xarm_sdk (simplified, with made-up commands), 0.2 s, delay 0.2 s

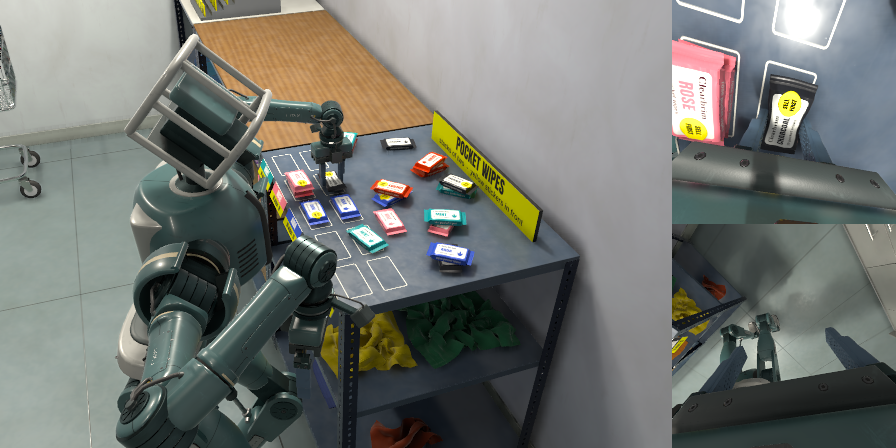R 278 -333 250, -1 0 -100, -9 -100 0, 110. L 254 598 17, 1 -1 -100, 91 41 1, 43. Base. Camera 355 -1083 1065, -4 81 -58, 100 6 1
right.set_servo_cartesian([278.5, -332.8, 249.5, 180.0, 0.4, -5.4])
right.set_gripper_position(850)
left.set_servo_cartesian([254.3, 598.2, 17.5, 179.7, 0.8, 114.2])
left.set_gripper_position(334)
base.move(0.0, 0.0, 0.0)

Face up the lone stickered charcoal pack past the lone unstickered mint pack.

right.set_servo_cartesian([278.4, -332.8, 249.5, 179.9, 0.4, -5.3])
left.set_servo_cartesian([260.7, 564.3, 48.2, 180.1, 0.7, 99.9])
left.set_gripper_position(331)
